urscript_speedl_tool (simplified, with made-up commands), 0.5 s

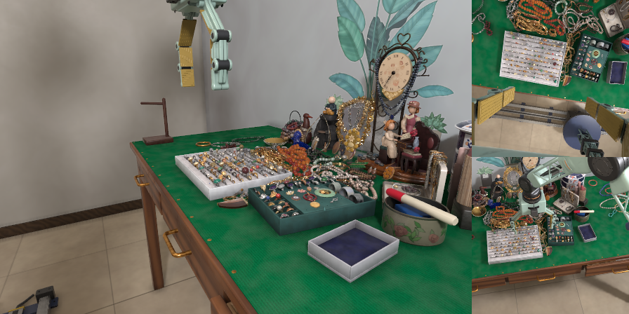R -76 33 658, 0 100 0, 47 0 -88, 176. Camera 286, -1 28 96, 100 2 0

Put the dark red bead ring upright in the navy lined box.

speedl(in_tool([0.020, 0.002, 0.026, 0.00, 0.00, 0.02]), a=5)
rq_move(78)
